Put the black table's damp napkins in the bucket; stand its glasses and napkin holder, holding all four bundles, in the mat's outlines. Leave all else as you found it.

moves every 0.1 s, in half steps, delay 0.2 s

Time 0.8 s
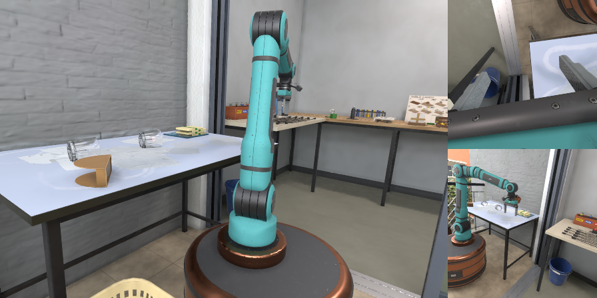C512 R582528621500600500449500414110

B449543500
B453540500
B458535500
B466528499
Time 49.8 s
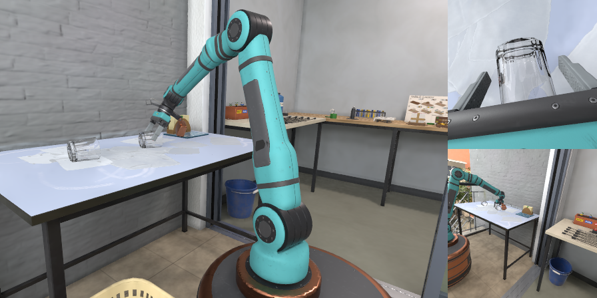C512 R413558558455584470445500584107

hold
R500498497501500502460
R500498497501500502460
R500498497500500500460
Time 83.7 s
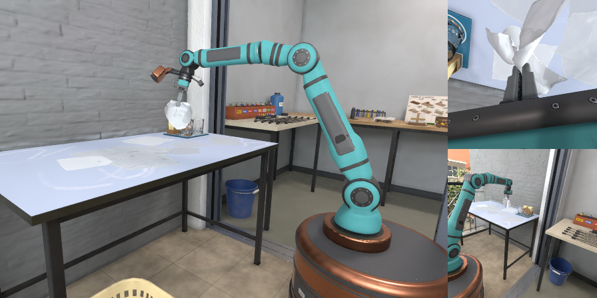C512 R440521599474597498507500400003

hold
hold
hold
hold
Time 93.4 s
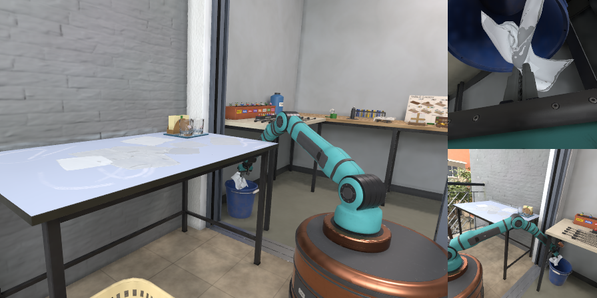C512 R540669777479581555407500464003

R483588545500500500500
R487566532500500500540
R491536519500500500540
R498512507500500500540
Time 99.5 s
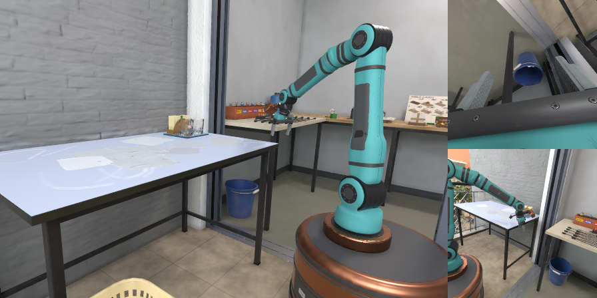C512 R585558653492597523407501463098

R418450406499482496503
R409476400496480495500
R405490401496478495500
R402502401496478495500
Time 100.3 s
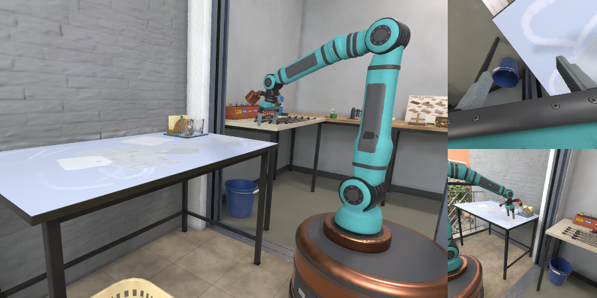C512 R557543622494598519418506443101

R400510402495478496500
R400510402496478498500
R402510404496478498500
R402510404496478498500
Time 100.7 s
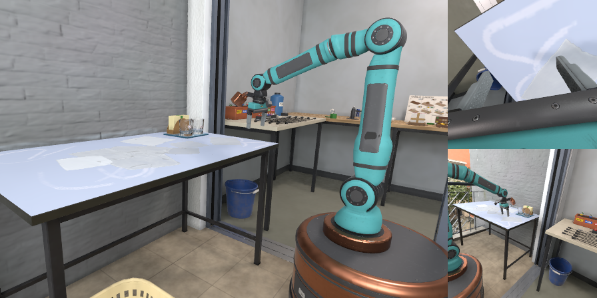C512 R540545605495598517427508432101

R400510402495478496500
R400512402495478496500
R400512402495478496500
R402510404496478498500
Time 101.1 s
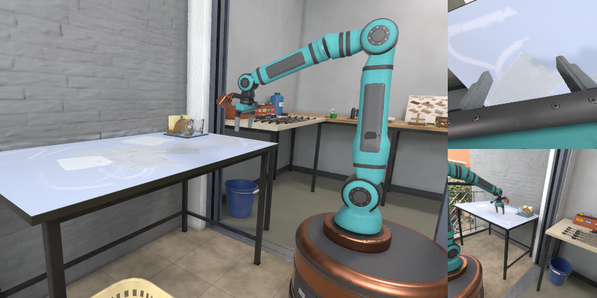C512 R523547588495599514437508423101

R402510404496478498500
R400510402496478498500
R402512401495476496500
R400510402495476496500
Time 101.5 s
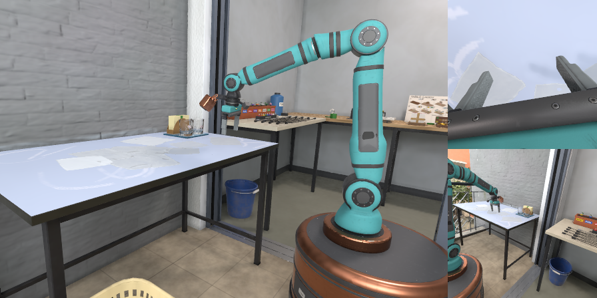C512 R505548571496599512448508415101

R402510404495478496500
R402512404496478498500
R402512404496478498500
R402512404494478499500
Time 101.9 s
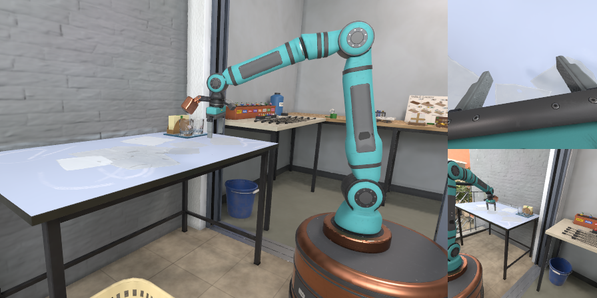C512 R488550554497600509461508408101

R402510404494478499503
R402510404494478499500
R402510404496478498500
R402510404495478496500
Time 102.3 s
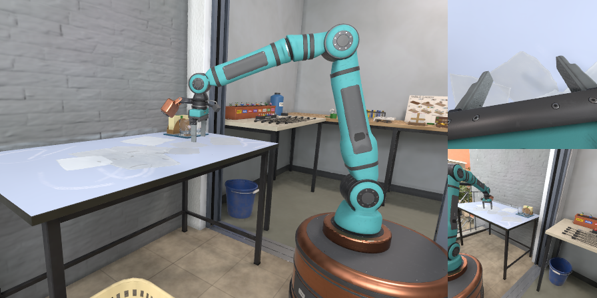C512 R470552537498600507474506404104

R403510405493478498500
R403508405494478499500
R406508406494478499500
R407508407496478498500
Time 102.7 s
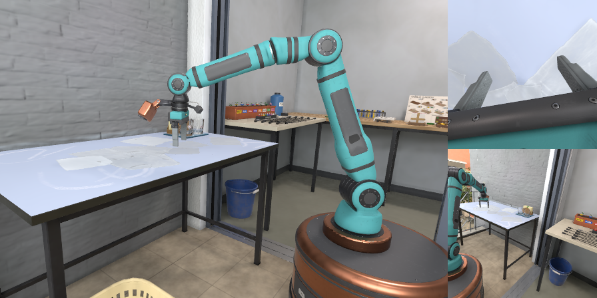C512 R453554519499600504488504401104

R412508411494480499500
R423506423496482501500
R440504440496486501500
R465500463
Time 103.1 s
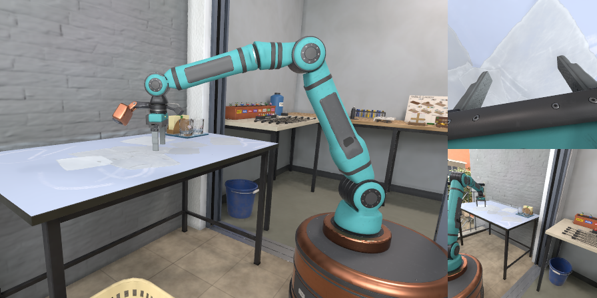C512 R434556501500600501503501400104

R485498483
hold
R501496502
hold
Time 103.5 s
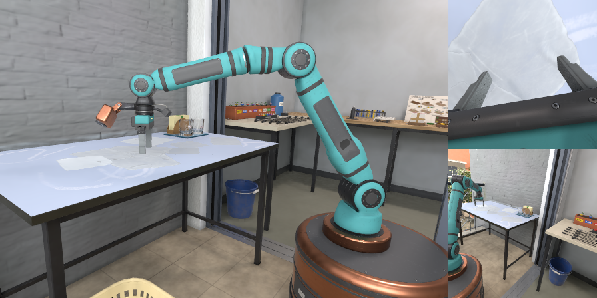C512 R427557494501600500508500400104

hold
hold
R504496502
hold
hold
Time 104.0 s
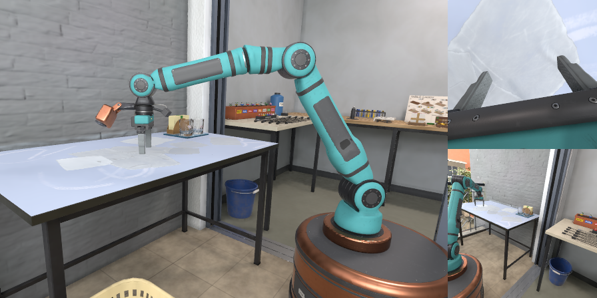C512 R427557494500600500507500400104

hold
R504516502
R502534503
R502548503
R501546502
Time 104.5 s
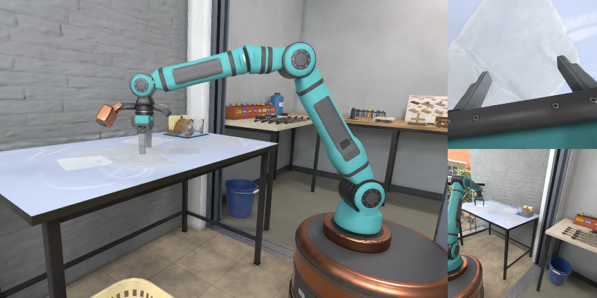C512 R428557495500600500507500400104

R503538500
R503530500
R503516500
hold
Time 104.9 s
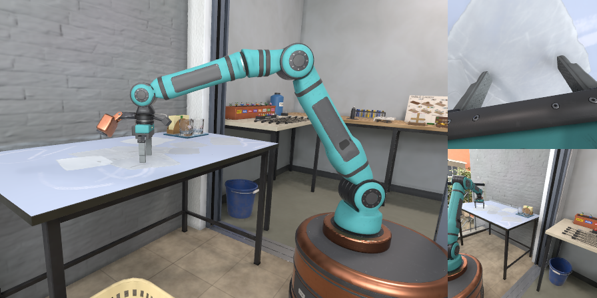C512 R428566495500600500507500400104

R501504502501498502497
R501504502500498500490
R503504500502500499490
R503504500502500499490
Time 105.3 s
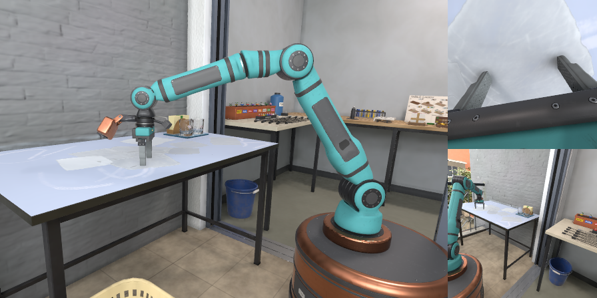C512 R428568495500600500508500400103

R503504500502500499490
R502504503500500500490
R502504503500500500490
R503504500501500502490
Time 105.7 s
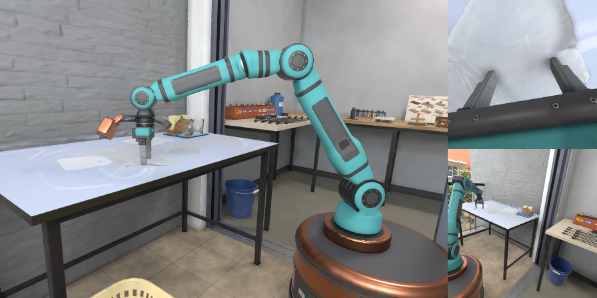C512 R428568495500600500508500400083

R503504500502500499490
R503504500502500499490
R503504500502500499490
R503504500500500500490
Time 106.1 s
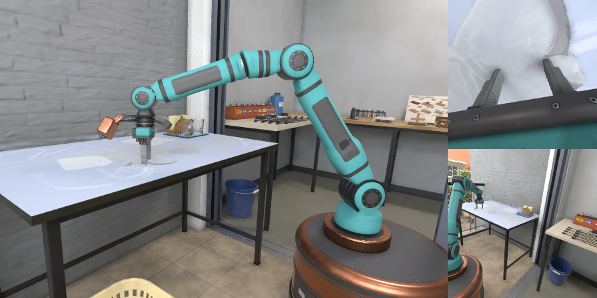C512 R428568495500600500508500400063

R503504500500500500490
R502504503500500500490
R501504502502500499490
R503504500502502499490
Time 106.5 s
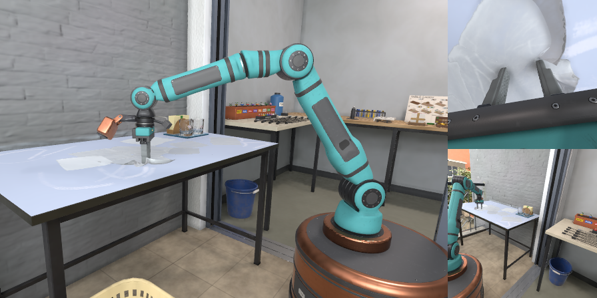C512 R428568495500600500508500400044

R503504500502502499490
R503504500500500500490
R501504502500500500490
R501504502500500500492
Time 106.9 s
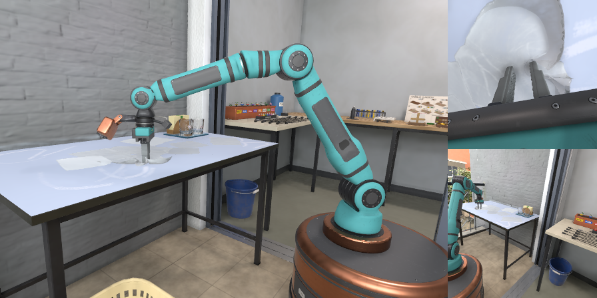C512 R428568495500600500508500400024

R503504500500500500493
hold
R503504500500500500495
hold
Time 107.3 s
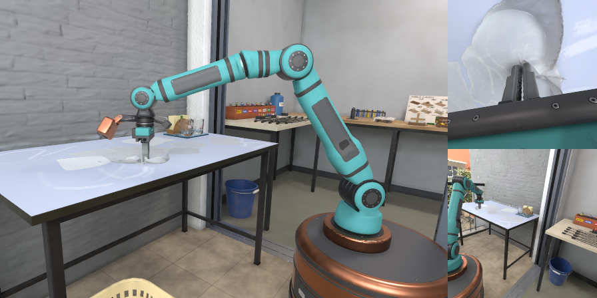C512 R427568495500600500508500400005

hold
R503502500
R504494502
R505482504
R509456508
R515426514
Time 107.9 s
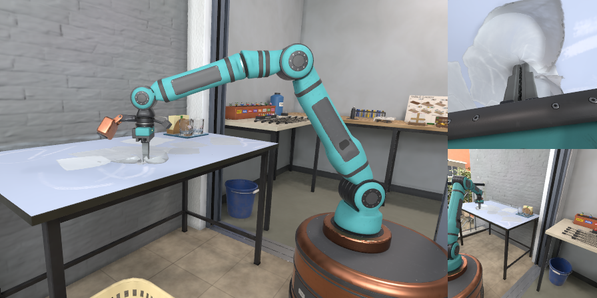C512 R428568495500600500508500400002

R521398519
R527382523
R530376527
R534376532503502500500
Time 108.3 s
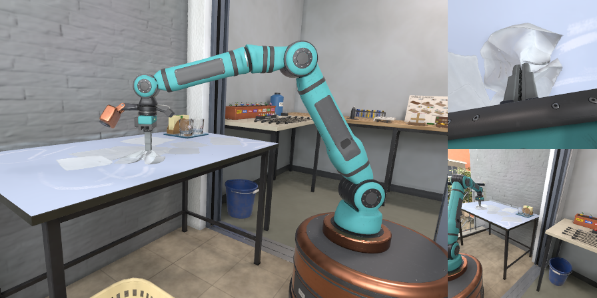C512 R430555497500600500508500400002

R547388547503506500500
R560404560503510500500
R575432579503514500500
R584456587503518500500
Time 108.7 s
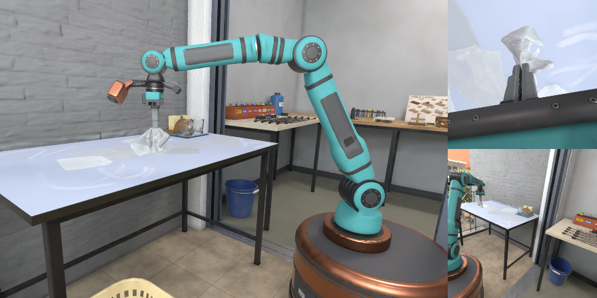C512 R436535504500600501506501400002

R590478592504520502500
R593490596504522502500
R593496596504522502500
R591496597504522502500
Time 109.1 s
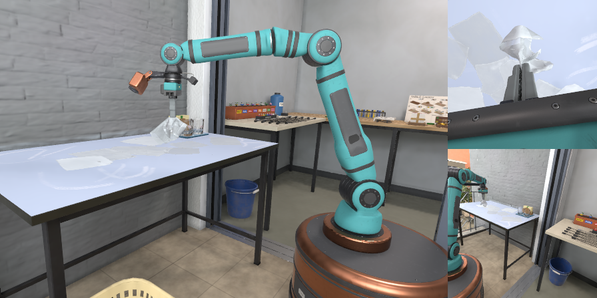C512 R451527519499600502495502400002

R593496596504522502500
R593496596505522504500
R593496596505522504500
R593496596506522501500
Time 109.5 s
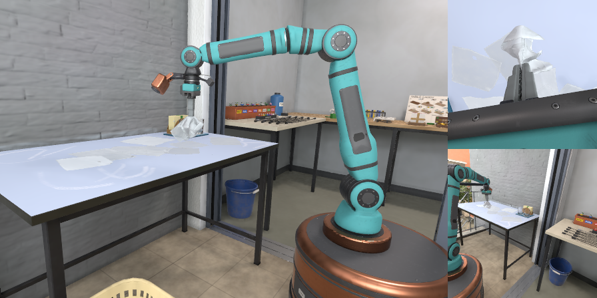C512 R467527536498600504481504402002

R591496597504522502500
R591496597504522502500
R593496596505522504500
R593496596505522504500
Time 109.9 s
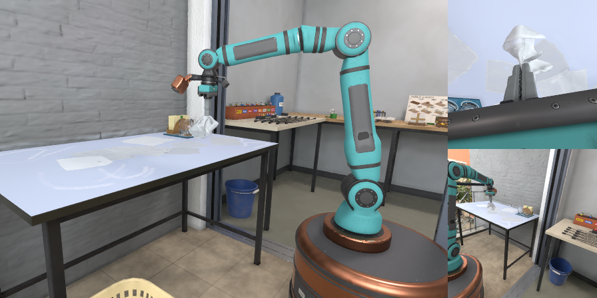C512 R485527555497600507466506406002

R593498596505522504500
R593496596504522502500
R590498595504522502500
R586496590504520502500
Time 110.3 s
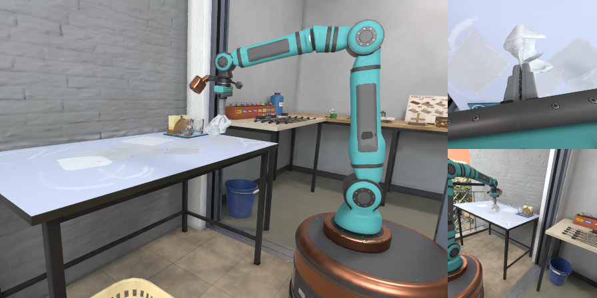C512 R499527570496599509455506411002

R574498577504518502500
R558496559504514502500
R533498535
hold
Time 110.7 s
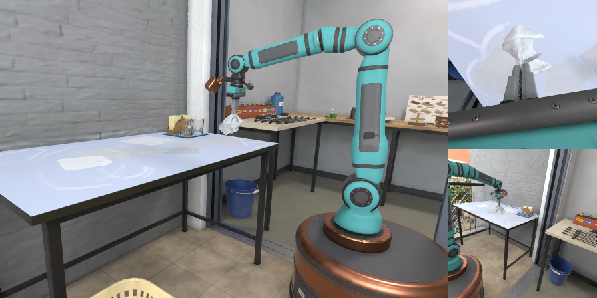C512 R513527586495599511445507417002

hold
R502496499
hold
hold
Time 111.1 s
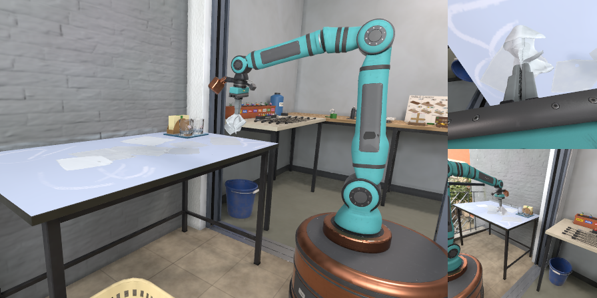C512 R516527589495599513443508418002

hold
R500498497
hold
hold
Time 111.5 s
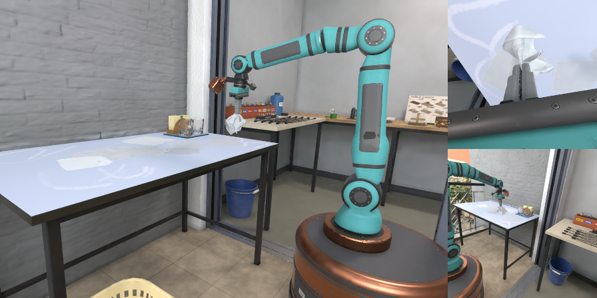C512 R516527589495599513443508418002

hold
hold
hold
hold
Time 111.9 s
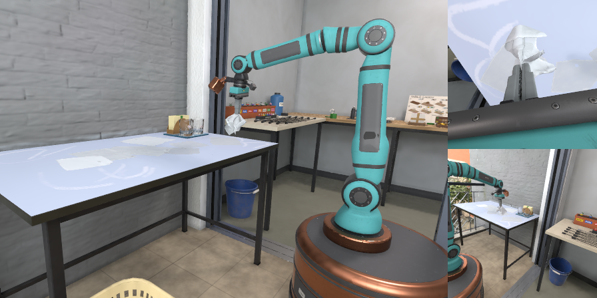C512 R516527589495599513443508418002

hold
hold
hold
hold
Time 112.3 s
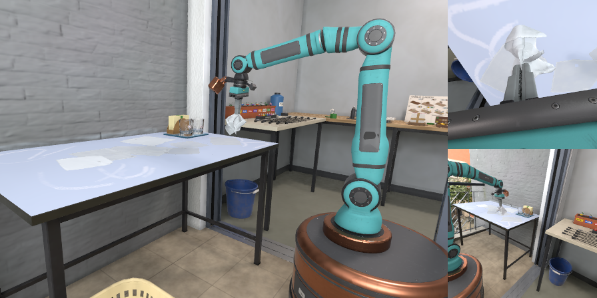C512 R516527589495599513443508418002

hold
R521498519500506503500
R544498542500512503500
R571498569501518504500
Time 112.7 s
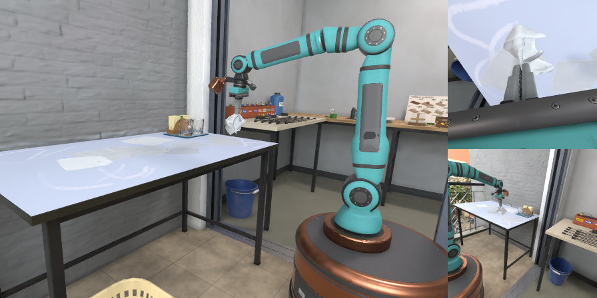C512 R516527589495599513443508418002

R585498584502520503500
R592498594505522504500
R594498597505522504500
R594498597505522504500
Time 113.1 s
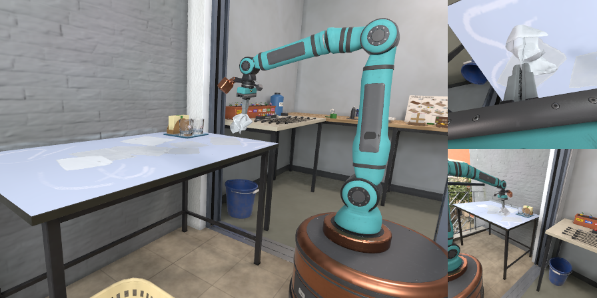C512 R528527601494599513434506425002

R597498598504522505500
R596498596504524505500
R597498598504524505500
R594498597505522504500
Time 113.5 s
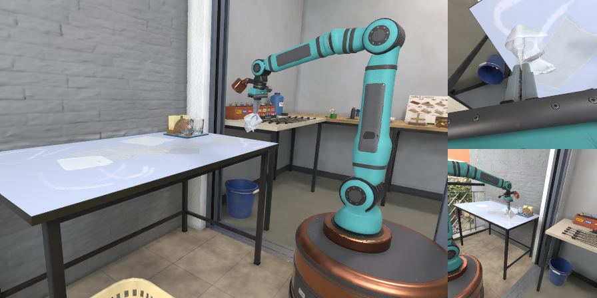C512 R544527618493598516425505434002

R594500597505522504500
R594506597504522505500
R593516596504522505500
R590534592502522503500
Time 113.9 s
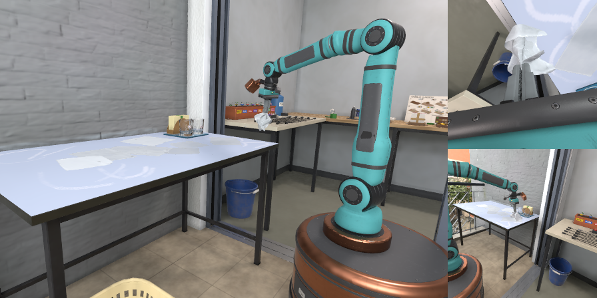C512 R560527635492598519416503446002

R584550587502520503500
R577574577502518503500
R566590566502514503500
R548610549504512502500
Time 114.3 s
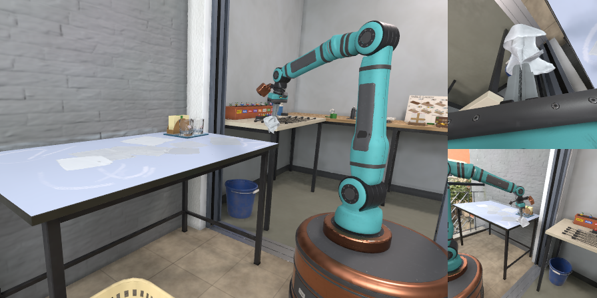C512 R576534652491598520410501457002

R535620534503508500500
R521628519503506500500
R512630509
R504632502
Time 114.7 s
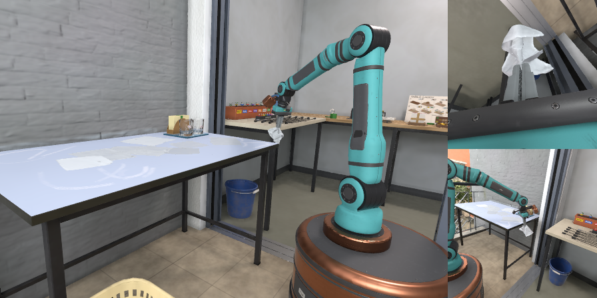C512 R584553661491597522407500463002

R500632500
R499632498
R500632500
R498630504
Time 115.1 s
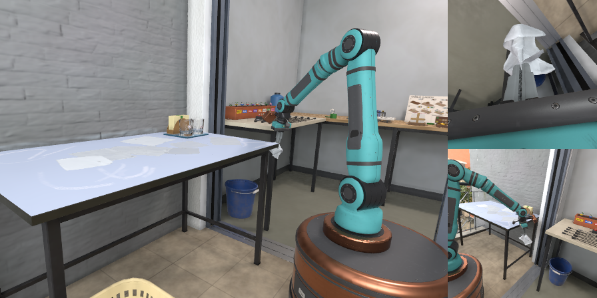C512 R585577662491597523407500464002

R496630511501500502500
R490628520
R487626529504500502500
R484622542505500504500
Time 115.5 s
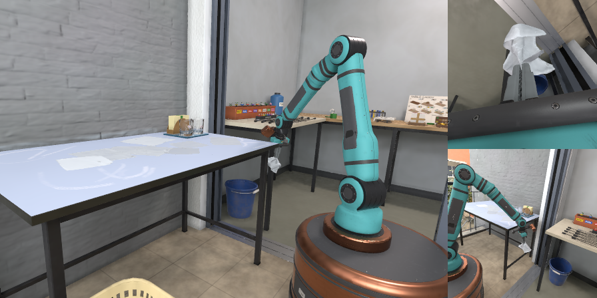C512 R584601663491597523407500464002

R480616554507500502500
R474606569508500504500
R469596580510500503500
R463584592511500504500
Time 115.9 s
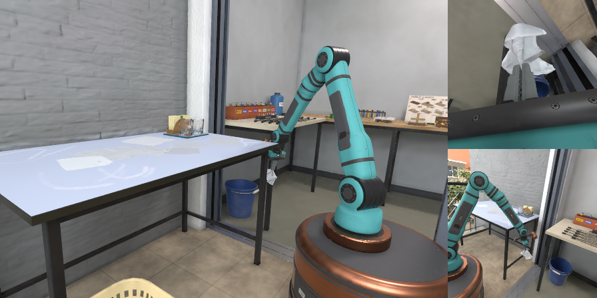C512 R581623671490596525407500464002

R460574601512500503500
R457560611514500505500
R455548618514500505500
R455536620514500505500
